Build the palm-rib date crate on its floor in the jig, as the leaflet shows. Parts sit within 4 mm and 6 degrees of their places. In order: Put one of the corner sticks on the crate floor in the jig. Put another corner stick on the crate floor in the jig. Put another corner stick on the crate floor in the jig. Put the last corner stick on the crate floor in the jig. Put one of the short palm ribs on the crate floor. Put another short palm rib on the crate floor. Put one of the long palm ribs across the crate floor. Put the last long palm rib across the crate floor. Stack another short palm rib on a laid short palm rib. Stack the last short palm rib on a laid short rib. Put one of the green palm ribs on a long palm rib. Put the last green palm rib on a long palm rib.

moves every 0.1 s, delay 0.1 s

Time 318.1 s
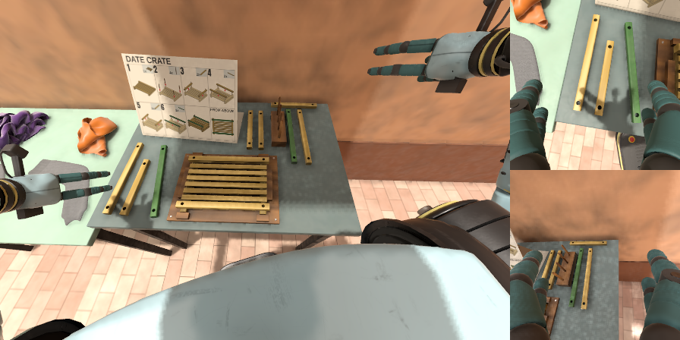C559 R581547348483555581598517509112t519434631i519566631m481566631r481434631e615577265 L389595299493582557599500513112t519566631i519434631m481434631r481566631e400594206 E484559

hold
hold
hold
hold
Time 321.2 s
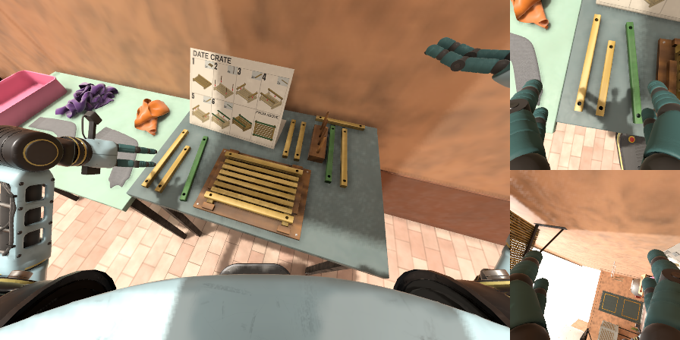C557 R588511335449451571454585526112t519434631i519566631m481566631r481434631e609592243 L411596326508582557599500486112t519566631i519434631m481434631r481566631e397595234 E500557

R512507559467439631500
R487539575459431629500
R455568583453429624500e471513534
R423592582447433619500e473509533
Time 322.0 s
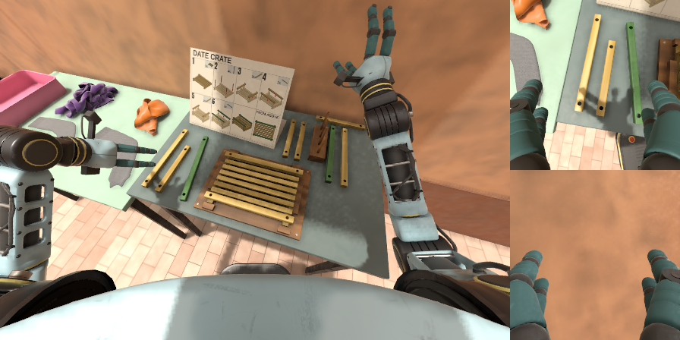C557 R556556378485491599538407497112t519434631i519566631m481566631r481434631e591599263 L411595326508582557599500486112t519566631i519434631m481434631r481566631e397595233 E500557

R466612494422495541500e508478530
R503587483429499523500e514474528
R526561475438499513500
R537536469446497508500
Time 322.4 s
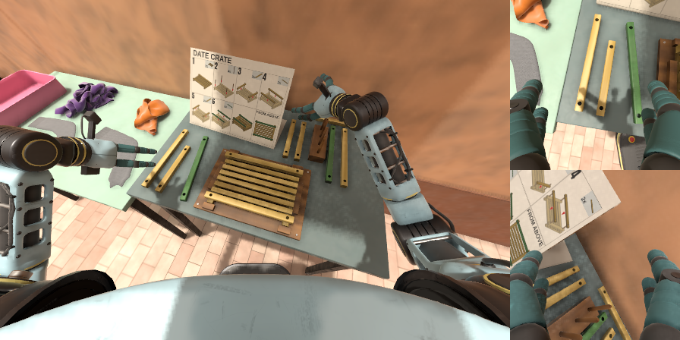C557 R550589375473558577566453559112t519434631i519566631m481566631r481434631e594593271 L411595326508582557599500486112t519566631i519434631m481434631r481566631e397595233 E500557

R538516466455494507500
R535501466464492506500
R529494469472492506500
R522491474479493505500
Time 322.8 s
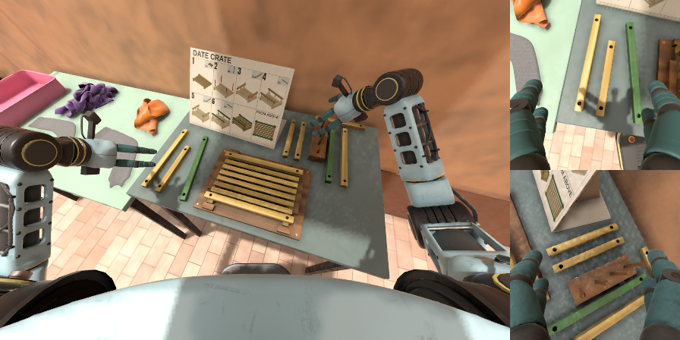C557 R560594364464582543563488577112t519434631i519566631m481566631r481434631e598586276 L411595326508582557599500486112t519566631i519434631m481434631r481566631e397595233 E500557

R515491481486495504500
R509493488492496503500
hold
hold
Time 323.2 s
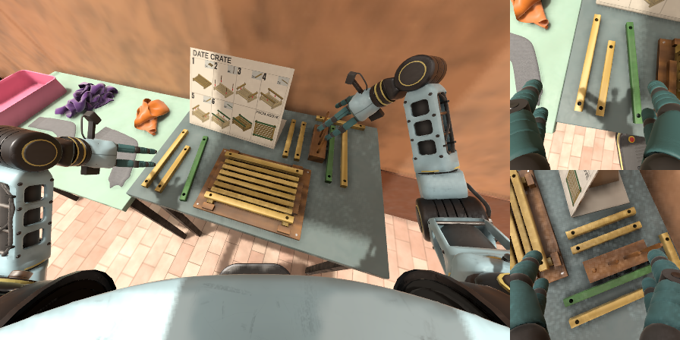C557 R564591359458585531559500580112t519434631i519566631m481566631r481434631e600583277 L411595326508582557599500486112t519566631i519434631m481434631r481566631e397595233 E500557

R501499498499500500500
hold
R500500499
hold
hold
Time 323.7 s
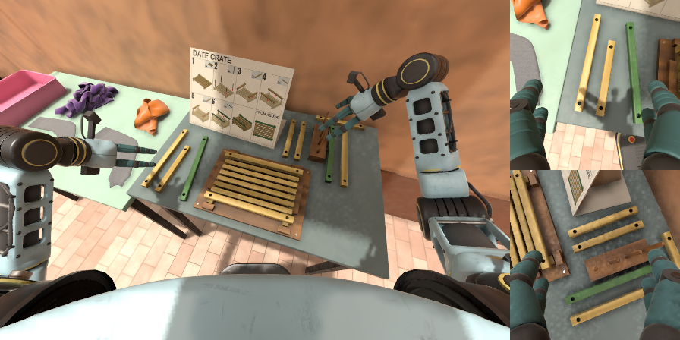C557 R564591359458586530559500581112t519434631i519566631m481566631r481434631e600583277 L411595326508582557599500486112t519566631i519434631m481434631r481566631e397595233 E500557

R497512501t500512500i500488500m500488500r500512500
R494523503
R492532505t500511500i500489500m500489500r500511500
R492530505t500511499i500490499m500490499r500510499
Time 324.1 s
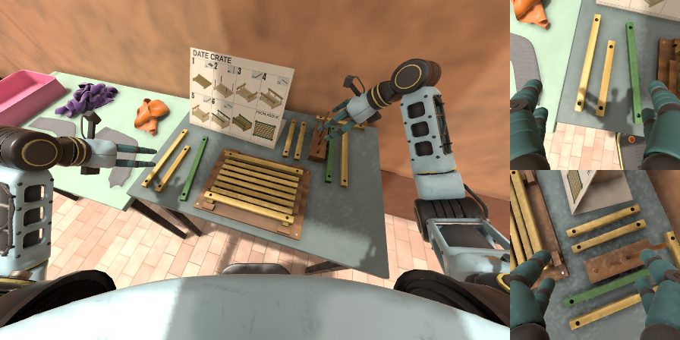C557 R563597360458586530559501581093t519446631i519555631m481555631r481445631e599585276 L411595326508582557599500486112t519566631i519434631m481434631r481566631e397595233 E500557

R495521503501500499500t500511500i500489500m500489500r500511500
Rt500511500i500489500m500489500r500511500
R499503499t500512500i500488500m500488500r500512500
Rt500512500i500489500m500489500r500511500
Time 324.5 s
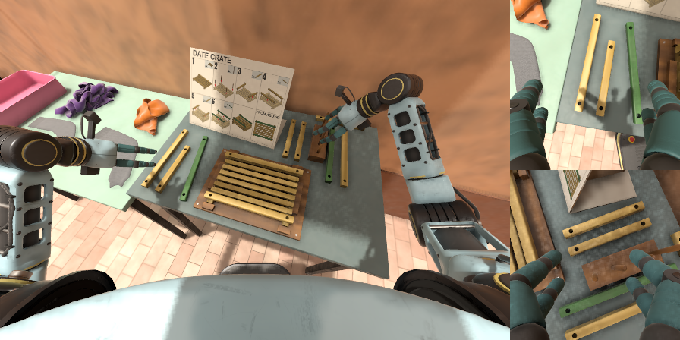C557 R561602361459586531559500581067t519459631i519543631m481543631r481457631e598586275 L411595326508582557599500486112t519566631i519434631m481434631r481566631e397595233 E500557

Rt500512500i500489500m500489500r500511500
Rt500512500i500488500m500488500r500512500
Rt500510500i500488500m500488500r500512500
Rt500505500i500489500m500489500r500511500
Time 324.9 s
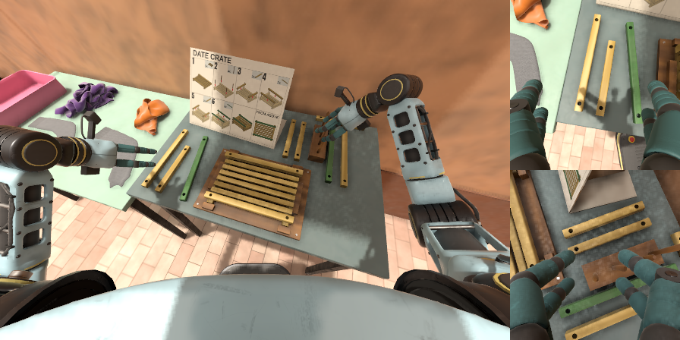C557 R561603361459586531559499581039t519474631i519530631m481530631r481470631e598587275 L411595326508582557599500486112t519566631i519434631m481434631r481566631e397595233 E500557

Rt500503500i500494500m500494500r500506500
Rt500504499i500495499m500496499r500505499
Rt500510497i500488496m500488496r500512496
Rt500501500i500499500m500499500r500501500
